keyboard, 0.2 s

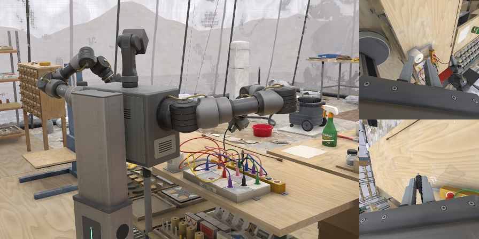R 240 478 1980, -19 69 70, 56 66 -50, 13. L -273 337 2081, 60 80 -2, 80 -60 9, 24. Base. Camera 659, 0 21 98, 100 2 0

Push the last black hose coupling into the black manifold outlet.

R> d11 f1 s29 k4 e7 j8 x13
